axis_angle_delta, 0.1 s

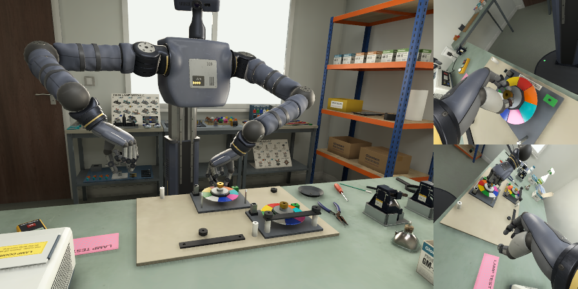R 400 -376 188, 0 0 -100, 34 94 0, 14, tips 15 27 124, 15 68 125, 6 44 74, -10 40 66, -21 39 60. L 369 -43 80, 0 0 -100, 60 80 1, 16, tips 17 -30 124, 24 -61 126, 6 -63 125, -10 -43 56, -22 -41 51. Base. Camera 1148 -489 444, -85 47 -24, 47 88 3

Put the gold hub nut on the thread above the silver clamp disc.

right position: 0.1 0.0 0.0; gripper: 1.4; thumb: 0.0 0.1 0.0; index: 0.0 0.0 0.0; middle: 0.0 -0.1 -0.1; ring: 0.0 0.0 0.0; little: 0.0 0.0 0.0
left position: 0.1 -0.1 0.0; rotation: 0.00 0.00 -1.00 28.0; gripper: 0.1; thumb: -0.1 -1.3 -0.4; index: -0.1 0.8 -0.3; middle: 0.0 0.7 -0.3; ring: 0.0 0.0 0.0; little: 0.1 0.1 0.1
base: 0.0 0.0 0.0
